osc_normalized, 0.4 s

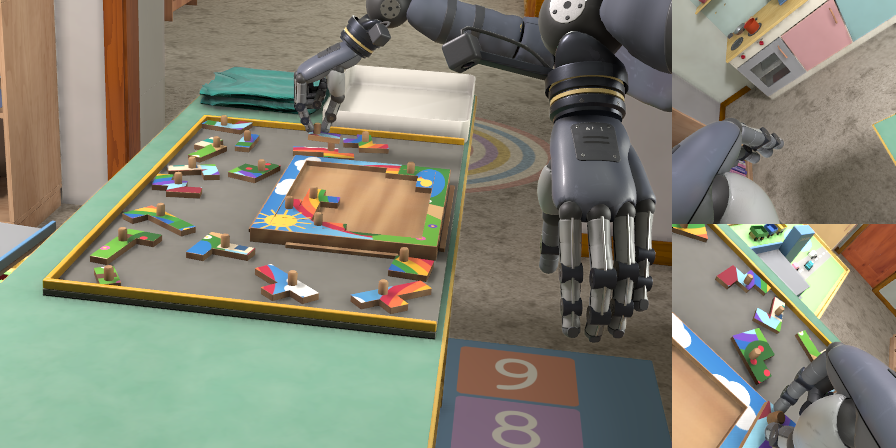R 388 -516 87, 0 -1 -100, 99 -16 0, 2, tips 14 35 125, 16 58 125, 6 44 71, -10 40 63, -21 39 57. L 359 430 231, 0 0 -100, -17 -99 0, 96, tips 15 12 123, 21 -106 124, 4 -106 125, -13 -107 122, -28 -104 102. Base. Camera 707 1186 595, -19 -91 -37, -98 19 5

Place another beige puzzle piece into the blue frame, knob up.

[-0.027, 0.221, 0.000, -0.012, 0.002, 0.467, 1.00, 0.006, -0.001, -0.002, 0.000, 0.000, 0.000, 0.000, 0.000, 0.000, 0.000, 0.000, 0.000, 0.000, 0.000, 0.000, 0.000, 0.000, 0.000, 0.000, 0.000, 0.000, -1.00, 0.000, 0.000, 0.000, 0.000, 0.000, 0.000, 0.000, 0.000, 0.000, 0.000, 0.000, 0.000, 0.000, 0.000, 0.000, 0.000, 0.000, 0.000]
